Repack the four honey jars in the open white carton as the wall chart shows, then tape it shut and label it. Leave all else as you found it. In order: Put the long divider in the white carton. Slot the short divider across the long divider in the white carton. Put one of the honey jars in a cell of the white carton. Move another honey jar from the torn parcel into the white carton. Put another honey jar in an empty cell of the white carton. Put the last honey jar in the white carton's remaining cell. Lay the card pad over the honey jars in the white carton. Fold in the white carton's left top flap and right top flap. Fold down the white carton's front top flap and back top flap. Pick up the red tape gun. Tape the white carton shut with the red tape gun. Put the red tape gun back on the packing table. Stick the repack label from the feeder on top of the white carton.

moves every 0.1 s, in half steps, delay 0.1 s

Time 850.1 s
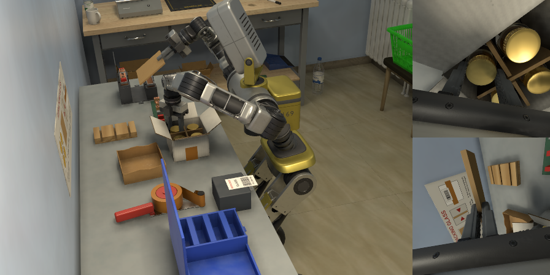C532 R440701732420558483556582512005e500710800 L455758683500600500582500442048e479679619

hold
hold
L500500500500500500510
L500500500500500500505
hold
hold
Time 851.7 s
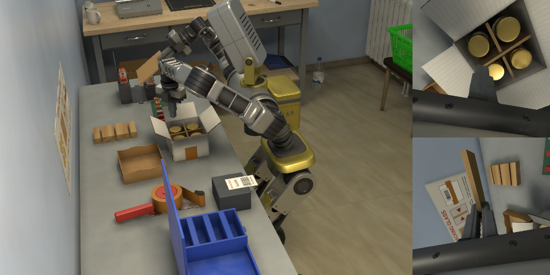C532 R440701732420558483556582512005e500710800 L454737675499600507588504452000e486671607

L488502396525460499500e548518375
L489502393525460499500e556526382
L486502392527460498500e566534390
L487500394527458498500
L487500394525458499500
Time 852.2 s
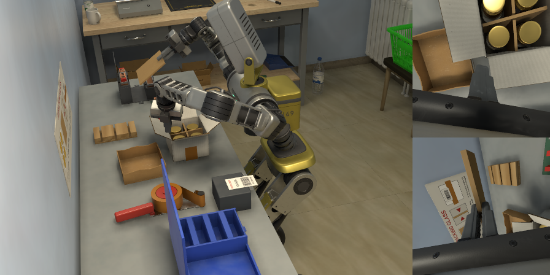C532 R440701732420558483556582512005e500710800 L451737646493595531599511490000e500677574

L486498392525460499500
L485500391525460499500
L483500392525460499500e575552445
L485500395525460499500e571546459
L486498400523462500500
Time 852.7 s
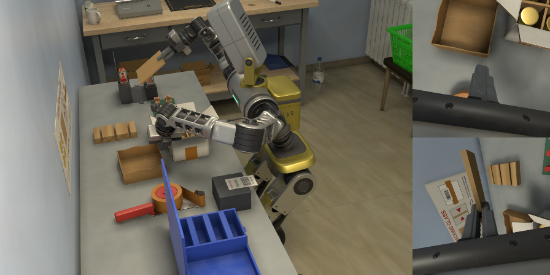C532 R440701732420558483556582512005e500710800 L447737613476584549593506535000e525694551

L487498417519470501500
L490500443513480499500
L495500471506488499500
L498500489
hold
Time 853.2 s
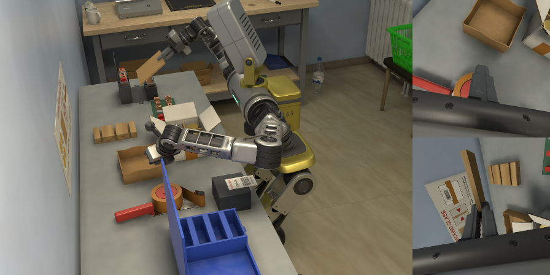C532 R440701732420558483556582512005e500710800 L444737597465577554584500554000e533701548

hold
L500500500 B499500500
B491500500
B479500500
B472500500
B477500500
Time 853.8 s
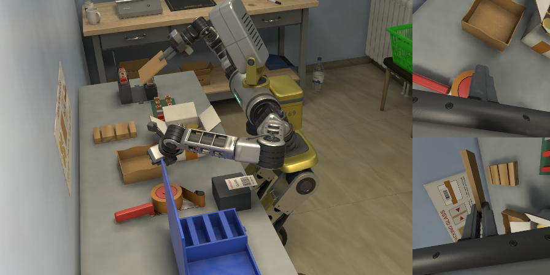C532 R446701734420558483557582512005e507710801 L450737598465577554584500555000e540701549

B490500498
R495502499500500500500 B499500487
B502500471
R502500503 L499500503 B501500454
B500500443
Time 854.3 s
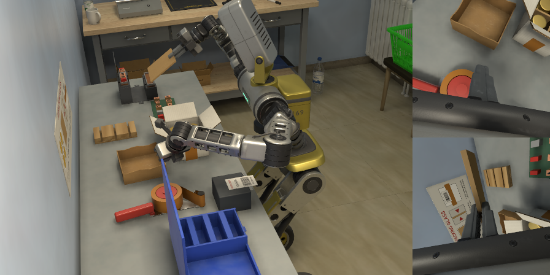C532 R452701739419558486557582510005e515710803 L451737603467577555586500551000e537701550

B500500438
B500500439
L500500500 B500500446
B500500459
B500500476
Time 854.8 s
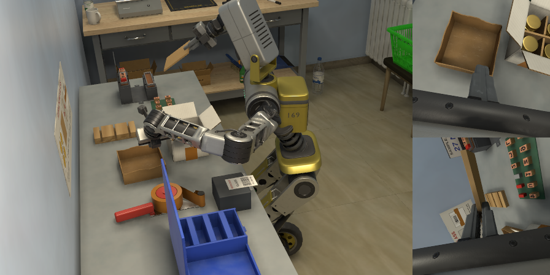C532 R470701761418557506557582496005e548710809 L436737630481577561596500529000e505700559

R499500498 B497500491
L501500497 B487500499
B472500499
B458500496
B449500494
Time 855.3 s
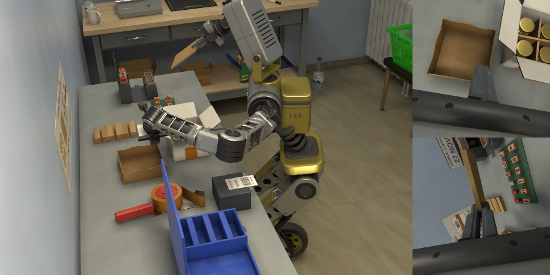C532 R477701763419558508558582494005e556710809 L440737633484577562597500526000e509701559

B446500494
B450500495
B460500496
B474501497
B490501498
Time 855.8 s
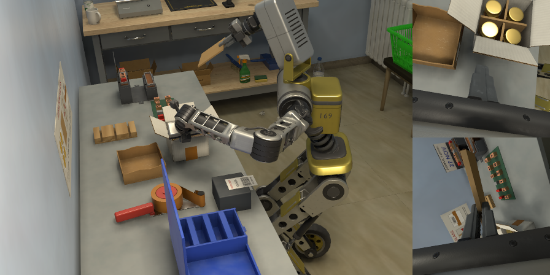C532 R507701762419557510557582493005e585710806 L466737632484577562597500524000e534701557

hold
R496502500
hold
hold
hold
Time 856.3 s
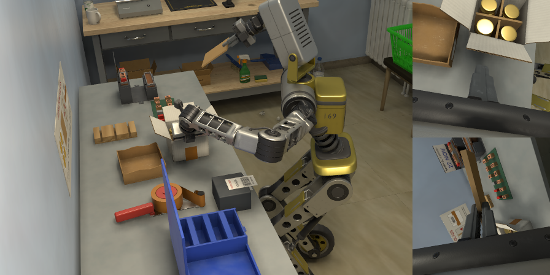C532 R509701761419558510557582493005e588710805 L468737632485577562597500524000e536701557

R495504484500498496500
R490508467500496488500
R480514438500494479500
R474518411497490471500
R470520397497488467500e419402459
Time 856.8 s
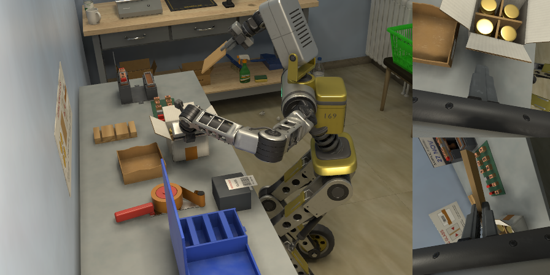C532 R506703751426567507567574495005e582701804 L468737632485577562597500524000e536701557

R468522394497488467500e416408447
R467522392498486473500e415422438
R466520390498486480500
R463516389498486492500
R462516390498486501500
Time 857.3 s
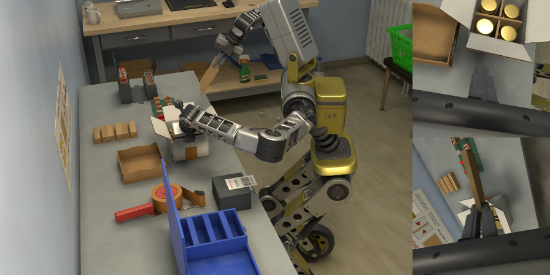C532 R497709721445584498584555503005e558678789 L468737632485577562597500524000e536700557

R460514391498486508500e439466427
R457514391498488513500
R459520394497488518500
R459530401495486524500
R462546415494486534500
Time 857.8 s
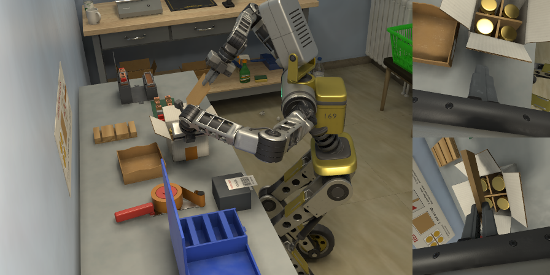C532 R486715691438578490577563512005e540670768 L468737632485577562597500524000e536701557

R469558430493488539500
R479550452493490532500
R487534470494492522500e479510475
R495516487496496514500
hold
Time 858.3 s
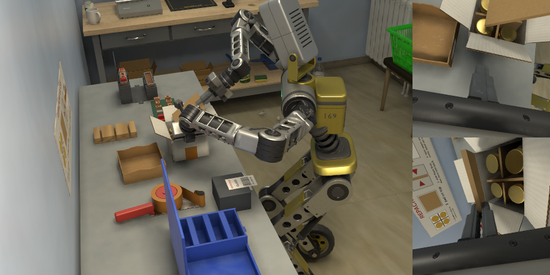C532 R480727677421558481557581514005e530672756 L468737632485577562597500524000e536700557

R500498500500500500500
hold
hold
R498504501
R494510501
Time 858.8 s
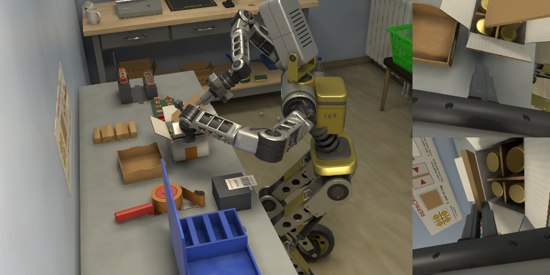C532 R479727677421557480556582514005e530672755 L468737632485577562597500524000e536700557

R490518499
R486522496
R483526498500498500500
R483530498
R485526497
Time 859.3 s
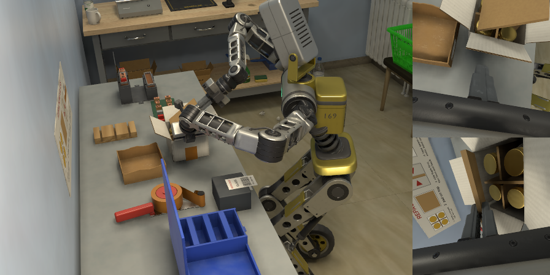C532 R476733676421558480556582514005e527675755 L468737632485577562597500524000e536700557

R486520496
R490512499
R495508499
hold
hold
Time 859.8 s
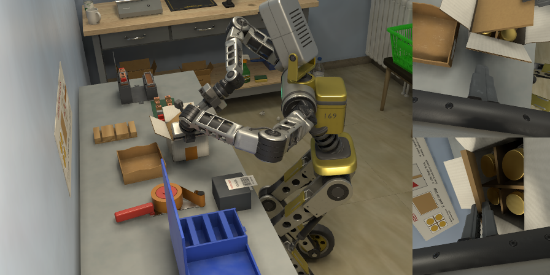C532 R473737676421558480556582514005e524679754 L468737632485577562597500524000e536700557

hold
R500500500500500500540
R500500500500500500540
R500500500500500500540
R500500500500500500540
R500500500500500500540
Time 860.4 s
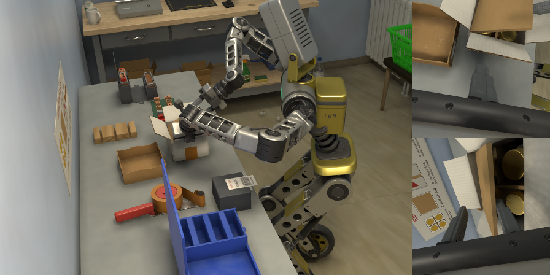C532 R473737676421558480556582514063e524679754 L468737632485577562597500524000e536700557

R500500500500500500512
hold
hold
R503498501
R505494501
R514490504
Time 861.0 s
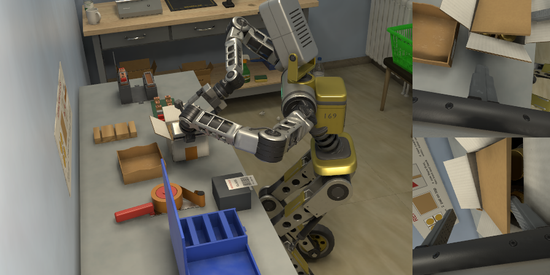C532 R473737676421558480556582514090e524679754 L468737632485577562597500524000e536700557

R522486506
R523470508e521476509
R520448507e532466511
R513438514495506496460
R500446535484516488460
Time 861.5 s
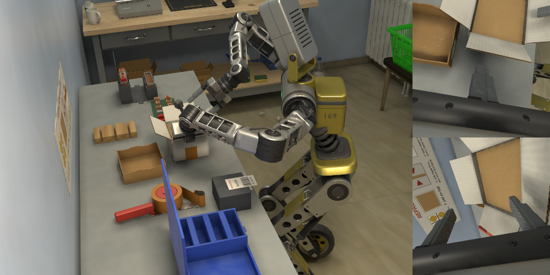C532 R479728677421558480556582514090e531672757 L468737632485577562597500524000e536701557

R481468562470532480460
R463496591457548470465
R455516605447556461500e518544575
R454522608445560460500e521546569
R457534601448564463500e515546554
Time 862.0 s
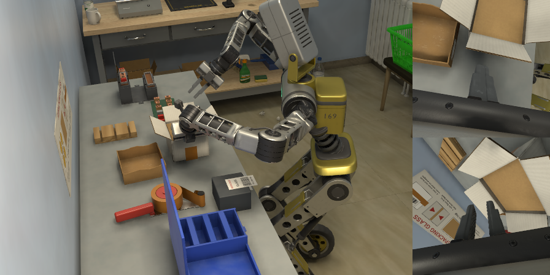C532 R472724696430569485570564468019e535678772 L468737632485577562597500524000e536701557

R461550592451566464500e507544540
R467566582455566466500e501542530
R472580572460566468500e495542519
R478576554470556471500e490538510
R486552536479540480500e491526505
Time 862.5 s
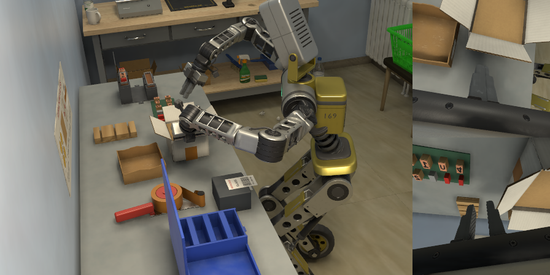C532 R462739721448585488543513411019e537691783 L468737632485577562597500524000e536701557

R493528520490522490500e497510502
R497510506496508498500
R498502501
R500500500
hold
R502512496
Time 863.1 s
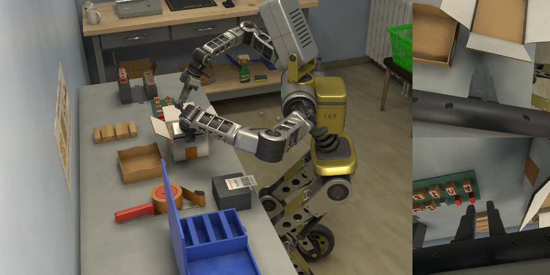C532 R460747726454588488525500403019e536694784 L468737632485577562597500524000e536701557

R504532491500500500500
R507542480 L499510503
R510534462 L498528508
R512510454 L497544518
R511480459 L496552533
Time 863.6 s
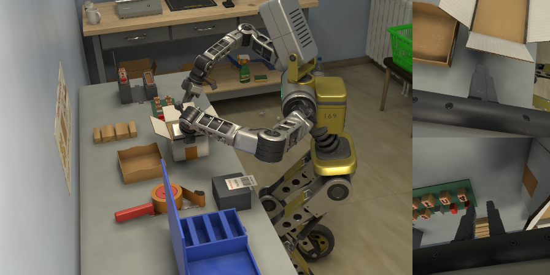C532 R462754721454588488525500403019e533696782 L468740633485577562597500524000e535701557

R509458464 L493538543
R509448464 L489506548
R510448462 L487476549
R512454456e492468470 L489460548
R513462451 L488462551e473464534
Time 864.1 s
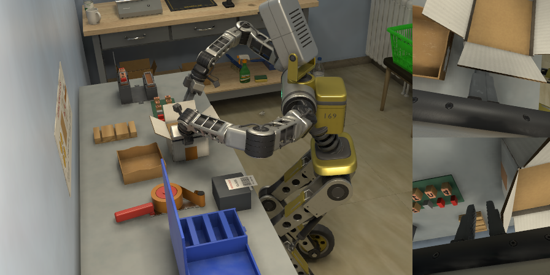C532 R464744711454588489525500403019e531691776 L466745644485577562597500524000e528699562

R513472446 L487472556
R513484444 L484490560
R514498441 L484510560
R515510438 L486526555
R514524441 L489538548
